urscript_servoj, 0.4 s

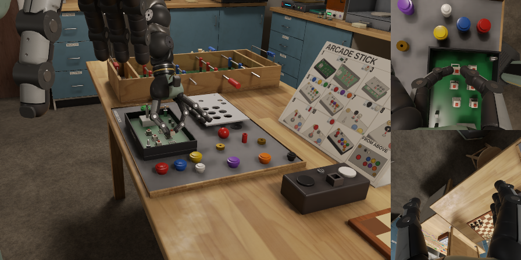R joints -39 139 48 111 -73 32 61, 493 -265 417, 0 0 -100, 0 100 0, 126, tips 0 -75 145, 23 74 147, 0 74 147, -23 74 147. L joints 74 82 -120 117 -23 -5 146, 392 317 74, 27 -40 -88, -82 -57 1, 10, tips 0 16 145, 23 -103 128, 0 -11 143, -23 -105 127. Torso joints 851. Base. Camera 655 -545 507, -20 88 -44, 97 23 2
servoj([-0.6807, 2.4264, 0.8452, 1.9348, -1.2788, 0.5638, 1.0618]) # right
rq_move(0) # right
set_thumb([0.000, -0.075, 0.145]) # right
set_index([0.023, 0.074, 0.147]) # right
set_middle([0.000, 0.074, 0.147]) # right
set_ring([-0.023, 0.074, 0.147]) # right
servoj([1.2967, 1.4311, -2.0919, 2.0334, -0.4071, -0.0894, 2.5485]) # left
rq_move(236) # left
set_thumb([0.000, 0.016, 0.145]) # left
set_index([0.023, -0.103, 0.128]) # left
set_middle([0.000, -0.011, 0.143]) # left
set_ring([-0.023, -0.105, 0.127]) # left
set_torso([0.851])
set_base([0.000, 0.000, 0.0000])

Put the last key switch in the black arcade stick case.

servoj([-0.6800, 2.4257, 0.8455, 1.9359, -1.2790, 0.5637, 1.0625]) # right
servoj([1.2510, 1.3888, -2.1031, 1.9974, -0.3383, -0.1114, 2.5284]) # left
rq_move(255) # left
set_thumb([0.000, 0.011, 0.143]) # left
set_middle([0.000, -0.004, 0.140]) # left
set_ring([-0.023, -0.105, 0.126]) # left
set_base([0.000, 0.000, -0.0003])
